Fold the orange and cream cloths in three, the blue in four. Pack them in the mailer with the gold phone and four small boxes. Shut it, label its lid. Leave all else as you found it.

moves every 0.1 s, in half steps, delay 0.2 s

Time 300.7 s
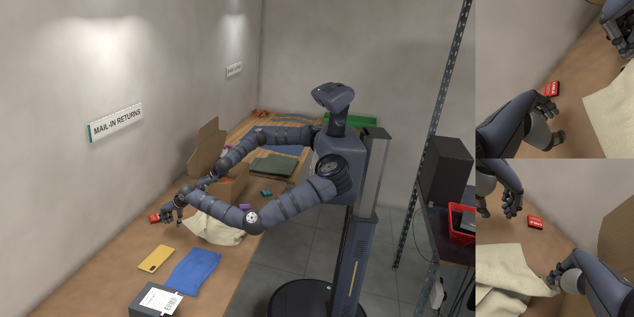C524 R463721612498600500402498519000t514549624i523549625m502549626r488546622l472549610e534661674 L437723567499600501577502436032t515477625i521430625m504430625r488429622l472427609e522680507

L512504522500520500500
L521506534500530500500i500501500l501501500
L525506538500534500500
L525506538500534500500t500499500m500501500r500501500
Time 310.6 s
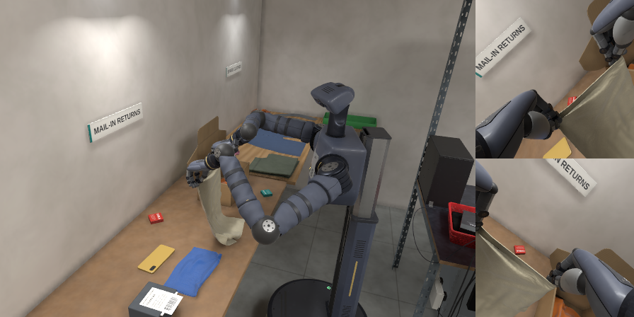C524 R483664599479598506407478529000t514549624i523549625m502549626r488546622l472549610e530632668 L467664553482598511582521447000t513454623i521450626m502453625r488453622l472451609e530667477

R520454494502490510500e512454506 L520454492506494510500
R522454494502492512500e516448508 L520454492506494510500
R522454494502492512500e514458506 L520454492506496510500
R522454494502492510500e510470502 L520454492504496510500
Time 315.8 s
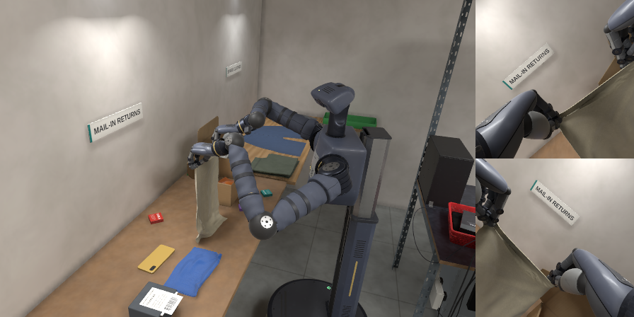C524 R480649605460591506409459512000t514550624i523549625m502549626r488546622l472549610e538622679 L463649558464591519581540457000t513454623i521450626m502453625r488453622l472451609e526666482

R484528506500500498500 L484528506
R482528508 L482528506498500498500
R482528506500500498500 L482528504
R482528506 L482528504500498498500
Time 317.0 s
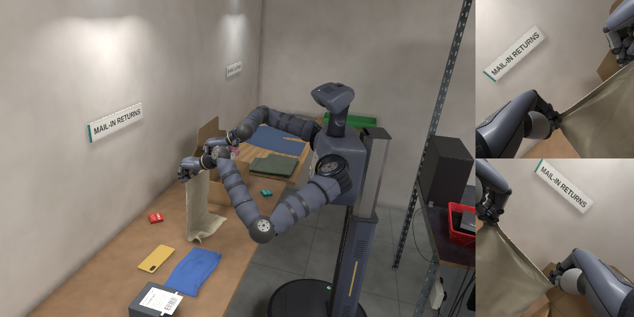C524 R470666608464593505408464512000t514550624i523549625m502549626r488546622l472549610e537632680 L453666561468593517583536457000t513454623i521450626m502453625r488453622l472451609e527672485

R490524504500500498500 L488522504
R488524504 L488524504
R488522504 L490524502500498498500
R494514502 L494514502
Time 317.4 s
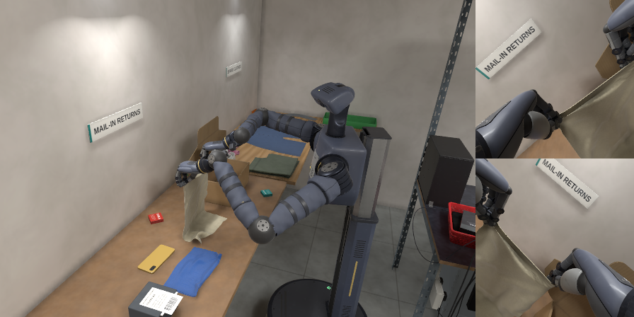C524 R467672609465594504407465512000t514550624i523549625m502549626r488546622l472549610e536635680 L451672562469594516583535456000t513454623i521450626m502453625r488453622l472451609e527673486

L498504500500500500500
hold
hold
L500500500
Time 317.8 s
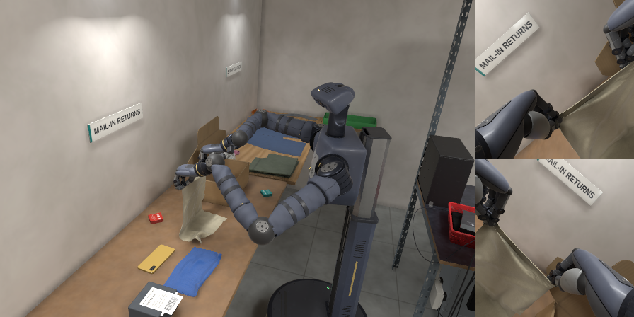C524 R466675610466594505407465512000t514550624i523549625m502549626r488546622l472549610e536637680 L449675563470594516584534457000t513454623i521450626m502453625r488453622l472451609e527674487

hold
hold
hold
hold
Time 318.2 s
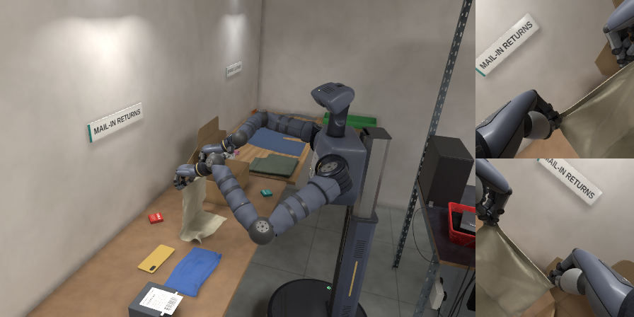C524 R466675609465594505407465512000t514550624i523549625m502549626r488546622l472549610e536637680 L449675563470594516583534457000t513454623i521450626m502453625r488453622l472451609e527674487

hold
hold
hold
hold
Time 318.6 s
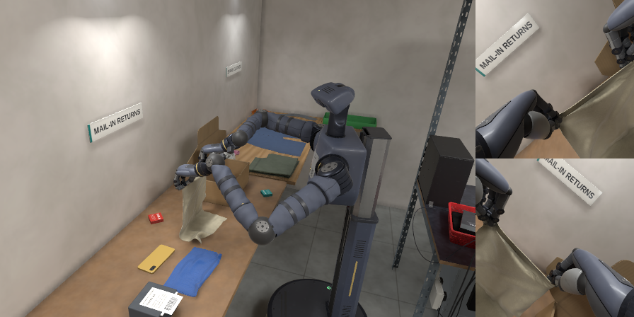C524 R466675609465594505407465512000t514550624i523549625m502549626r488546622l472549610e536637680 L449675563470594516583534457000t513454623i521450626m502453625r488453622l472451609e527674487

hold
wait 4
R500496490500504496500 L490504492498506498500
R502492478500506494500 L480510486498512498500
R501492472498508494500e483484466 L476512484498512496500
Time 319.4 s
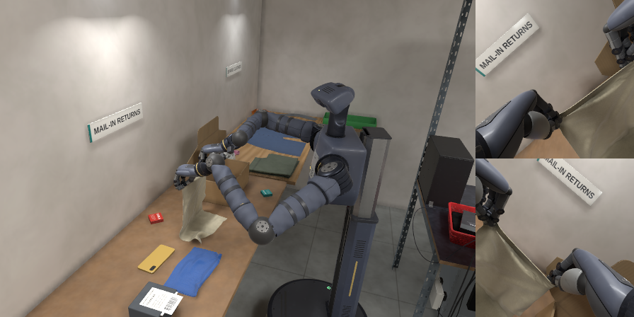C524 R466675609466594505407465513000t514550624i523549625m502549626r488546622l472549610e535637679 L449675563470594516583534456000t513454623i521450626m502453625r488453622l472451609e527674487

R501494474498508496500 L478512484498512496500
R510500482500506496500 L494510488498508498500
R518508490500502496500 L512512490498502498500
R522512492500500494500 L522514492496500496500
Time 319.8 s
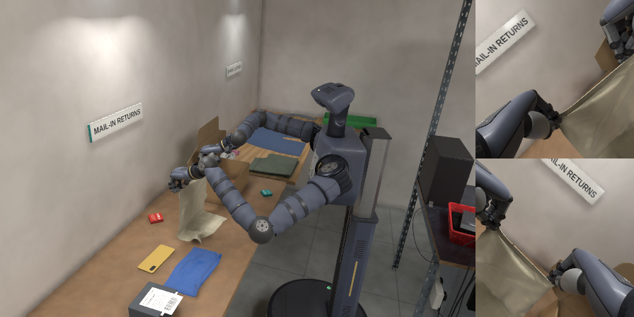C524 R466673604470595506407469518000t514550623i523549625m502549626r488546622l472549610e532634673 L445678560474595517580531448000t513454623i521450626m502453625r488453622l472451609e527673486

R522514492 L522514490496500496500
R522514490498500496500 L520516490498500496500
R520516490498500494500 L520516490498500496500
R520514490 L520516490498500496500
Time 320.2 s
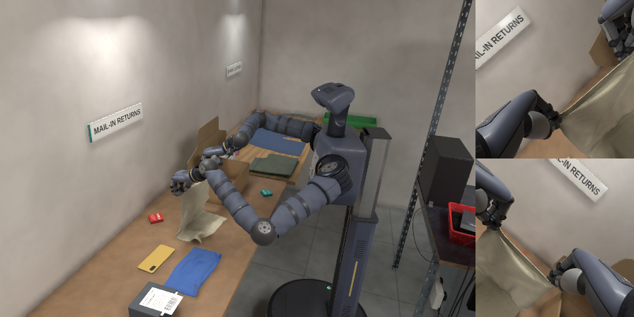C524 R471676602473596506406472519000t514550623i523549625m502549626r488546622l472549610e532636672 L449681558477596515580528447000t513454623i521450626m502453625r488453622l472451609e529674483

R522514490500498496500 L520514490496500496500
R522514492500500494500 L520514490496500494500
R520514492500500494500 L520514490
R520514490498500496500 L520516490498500496500
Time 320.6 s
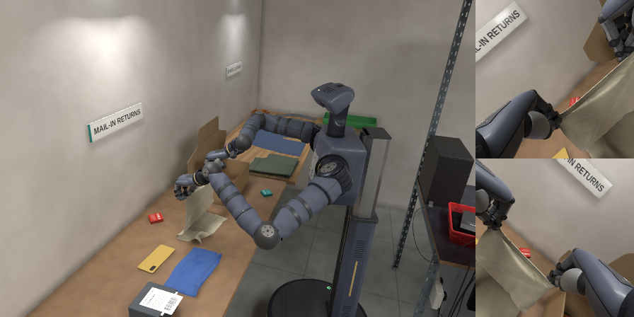C524 R475679600476597505405475519000t514550623i523549625m502549626r488546622l472549610e531637671 L453684556479597513581525447000t513454623i521450626m502453625r488453622l472451609e531675481

R522514490498500496500 L520516488498500496500
R522514490500500496500 L520516490496500496500
R520516492500500494500 L520514490496500496500
R520516492e498500496 L522514490498500496500
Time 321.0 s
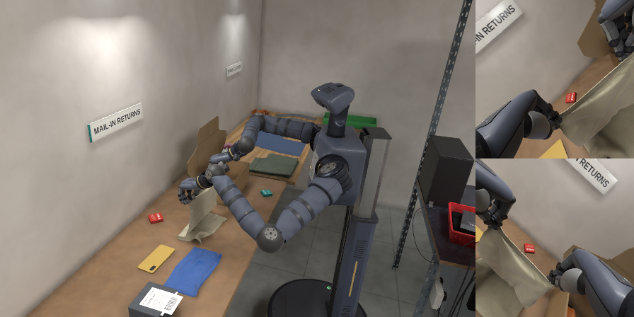C524 R479682597479598504404479519000t514550623i523549625m502549626r488546622l472549610e531639670 L457687554482598512582521446000t513454623i521450626m502453625r488453622l472451609e533676478

R522514490498500496500 L522516490498500496500
R522514490498500496500 L520516490498500496500
R522516490500500494500 L520516490498500496500
R522516492500500494500 L520516490496500496500
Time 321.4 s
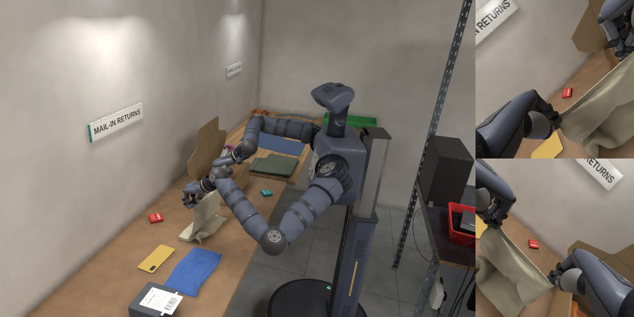C524 R484686595483598503404482520000t514550623i523549625m502549626r488546622l472549610e530640669 L462690551485598510582518446000t513454623i521450626m502453625r488453622l472451609e536676475

R522516492500498494500 L520516490496500496500
R520516492t505529485 L520516490498500496500
R520516490500500496500 L522516490498500496500
R522516490498500496500 L522516490498500496500
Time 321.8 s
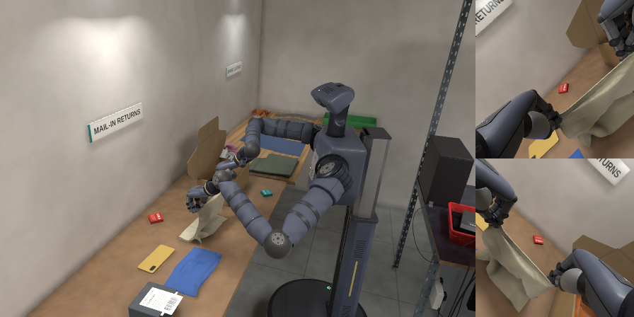C524 R488689593487599503403486519000t514550623i523549625m502549626r488546622l472549610e529642667 L466694549488599507583514445000t513454623i521450626m502453625r488453622l472451609e539677473

R522514490498500494500 L520516490496500496500
R522514492 L520516490496500496500
R520516492500500496500 L520516490498500496500
R514520494500500494500 L514518492498500496500
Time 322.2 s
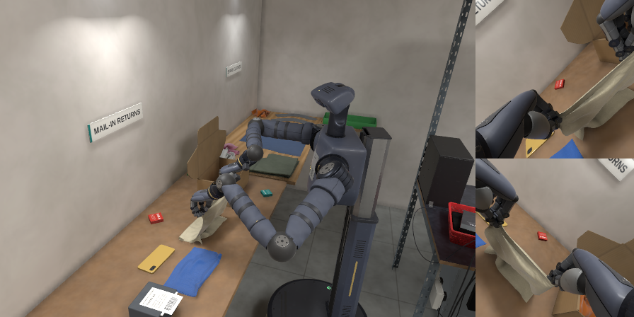C524 R493693591490599502402490519000t514550623i523549625m502549626r488546622l472549610e529644666 L471697547491599506583511445000t513454623i521450626m502453625r488453622l472451609e542677470

R508520496e500508500 L506520496498500496500
R504522498498500496500e500506500 L504522498496500494500
R504522500498500496500 L504522500
R504524500500500494500 L504520500498500496500
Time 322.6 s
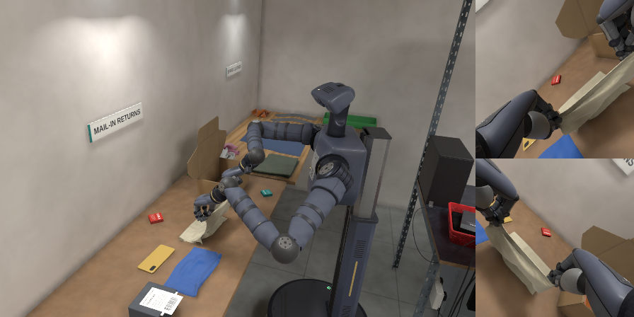C524 R496697589493600502402493519000t514550623i523549625m502549626r488546622l472549610e528647664 L474701545494600504583508445000t513454623i521450626m502453625r488453622l472451609e544677468

R502520498500500496500 L502516498498500496500
R504514498 L504512498
hold
L500500500
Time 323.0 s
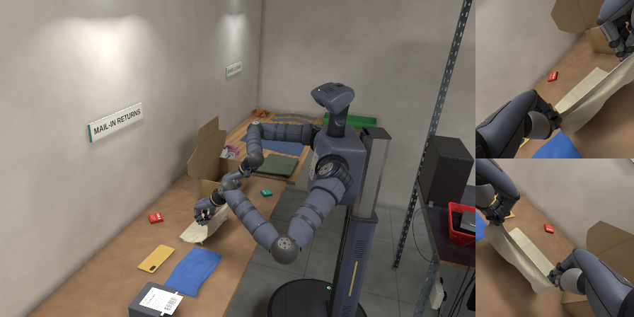C524 R497702588497600501402497520000t514550623i523549625m502549626r488546622l472549610e528649664 L475706545497600502583503445000t513454623i521450626m502453625r488453622l472451609e544679469

hold
hold
R490504506 L492504504
R482508510498500498500 L486510508
R478512512 L482512508
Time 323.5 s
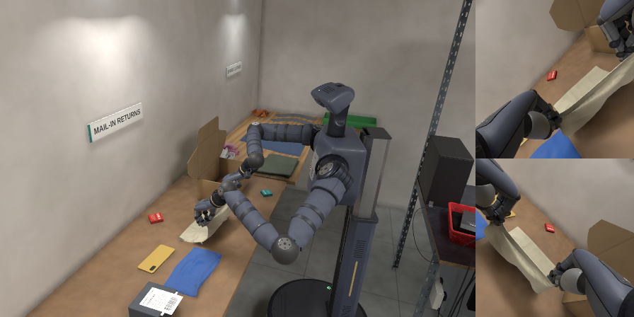C524 R497703588497600501402496520000t514550623i523549625m502549626r488546622l472549610e528649664 L475706545497600502583503445000t513454623i521450626m502453625r488453622l472451609e544679469

R478512512 L482512508498500500500
R480512512 L482512508
R480512512 L484510508
R480512512 L484510508500498500500
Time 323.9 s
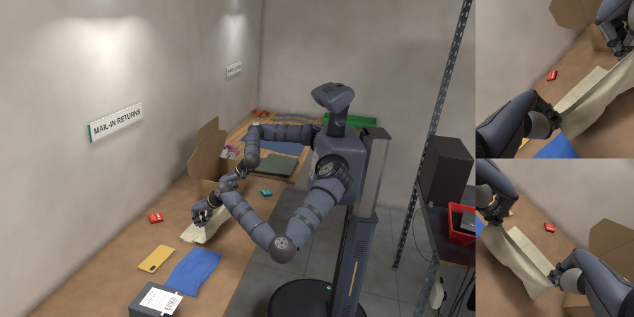C524 R492705591497600500402498520000t514550623i523549625m502549626r488546622l472549610e529651667 L471709547498600501583503445000t513454623i521450626m502453625r488453622l472451609e542681472

R480510510 L482512508
R478510512500500498500 L482512508
R478512512e502498506 L484512510498500500500
R478512512 L484512508
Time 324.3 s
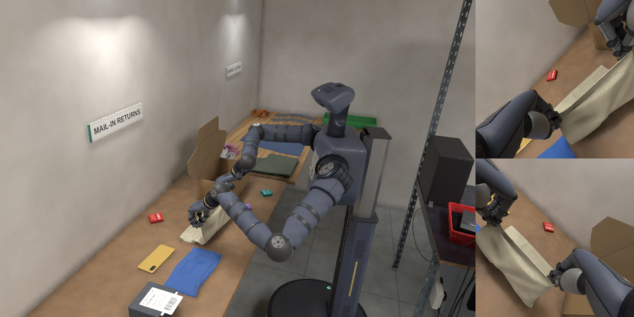C524 R488707593498600500402498520000t514550623i523549625m502549626r488546622l472549610e530652668 L468711548498600501584503445000t513454623i521450626m502453625r488453622l472451609e540682475

R480510510 L482512508
R482512510 L484510508500500500500
R484514508 L486512506
R484514508 L486512506
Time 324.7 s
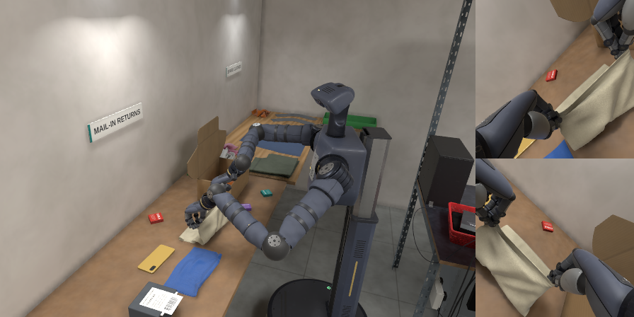C524 R483710596499600500402499520000t514550623i523549625m502549626r488546622l472549610e531652669 L464714551498600501584502445000t513454623i521450626m502453625r488453622l472451609e537683479

R484514508 L486512506
R484514508 L486512506
R484514508 L486514506
R484514508 L486512506
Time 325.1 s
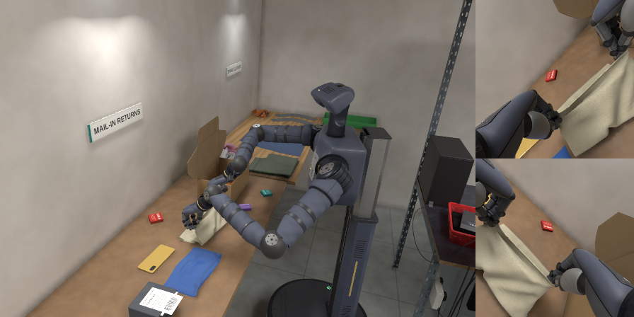C524 R480713598499600500402499520000t514550623i523549625m502549626r488546622l472549610e531654669 L461717552498600500584502445000t513454623i521450626m502453625r488453622l472451609e536684481

R484514508 L488512506
R484514508 L486512506
R484514508 L486512506
R484516508 L486512506
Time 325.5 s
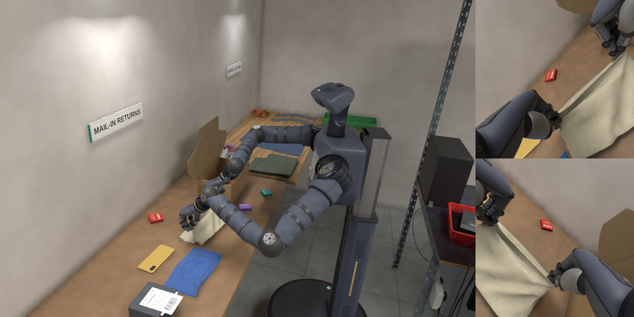C524 R476717599499600500402499520000t514550623i523549625m502549626r488546622l472549610e531656669 L458720553498600500584502445000t513454623i521450626m502453625r488453622l472451609e535685484

R484516508 L486512506
R486516506e500498500 L488514506
R486518506e500502498 L490514504
R488518506e500510496 L490514504
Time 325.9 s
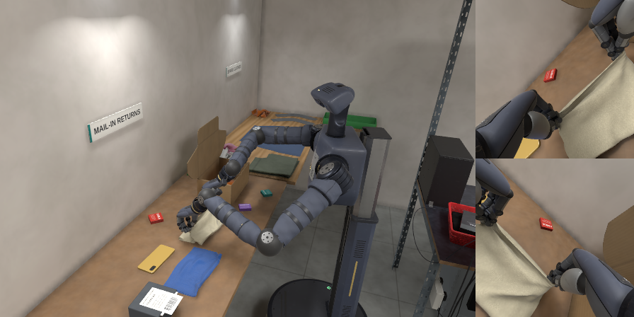C524 R472720601499600500402499520000t514550623i523549625m502549626r488546622l472549610e531657669 L455722555498600500584502445000t513454623i521450626m502453625r488453622l472451609e533686487

R488520506e500510496 L490514504
R486520506 L488514506
R486520508 L488514506
R488520508 L490516504
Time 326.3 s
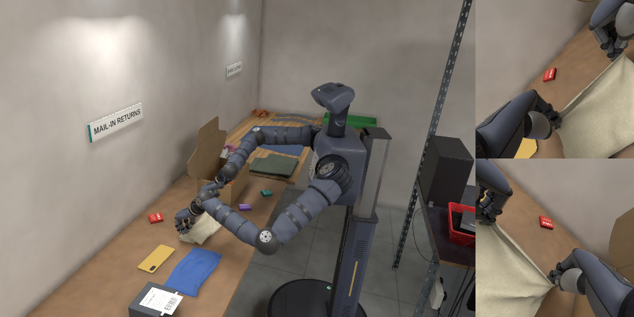C524 R470724602499600500402499520000t514550623i523549625m502549626r488546622l472549610e531658668 L453725556498600500584502445000t513454623i521450626m502453625r488453622l472451609e533686489

R488518508 L490514504
R494510504
R498504502
hold
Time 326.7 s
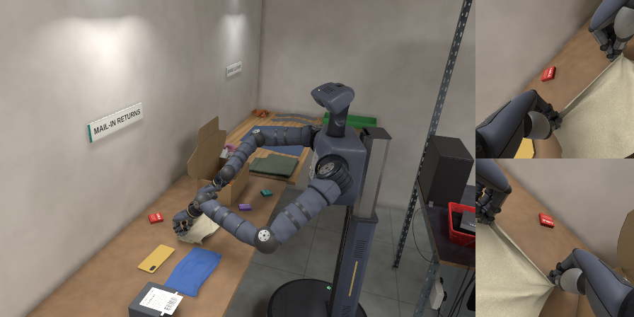C524 R467729604499600500402499520000t514550623i523549625m502549626r488546622l472549610e531661667 L450729557498600501584502445000t513453623i521450626m502453625r488453622l472451609e532687492

hold
L500500500
hold
R500500500500506500500 L500502500
R502502502500516500500
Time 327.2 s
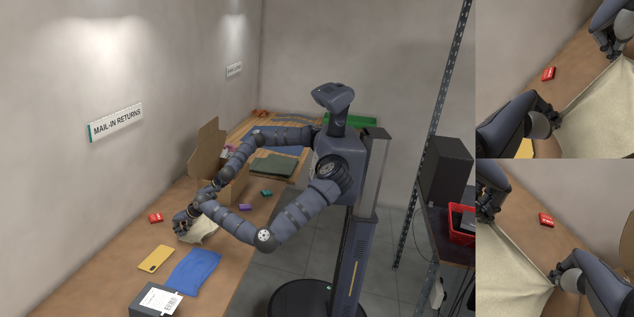C524 R467729604498600500402499520000t514550623i523549625m502549626r488546622l472549610e531661667 L450729557498600501584502445000t513453623i521450626m502453625r488453622l472451609e532687492

R502504504500524500500 L498504500
R502504506500526500500 L498504500
R502502506502526500500 L500504500
R502502506502526500500 L500504498
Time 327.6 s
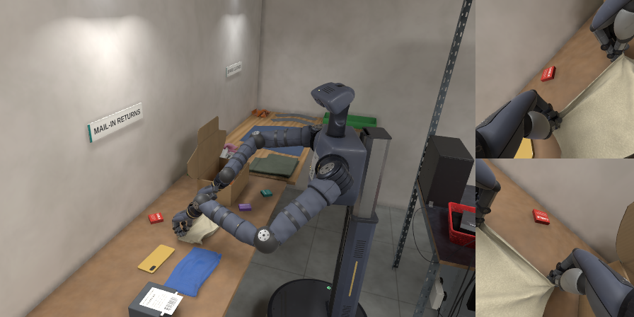C524 R467730604499600500406499534000t514550623i523549625m502549626r488546622l472549610e531663665 L450730557498600501584502445000t513453623i521450626m502453625r488453622l472451609e532688492

R502504504500526500500e494502480 L498504498
R502504506500528500500 L498504498
R502502506502522500500
L500502500
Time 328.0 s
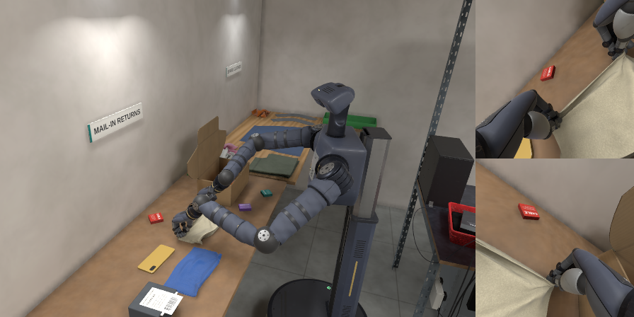C524 R467730605499600501414498550000t514551623i523549625m502548626r488546622l472549610e530663661 L450730557498600501584502445000t513453623i521450626m502453625r488453622l472451609e532688492

hold
hold
R496500504t505527486r500501500 L500500498t506475487i498518492
R490500508t504517492i497490496m502495497r500505500l499504500 L500498498t504484492i499510495m502502497r499496500l500496501
R492498508t502493500i498502499m502507499r499509501l499510500 Lt502504499i500496499m501490500r498487500l499490501
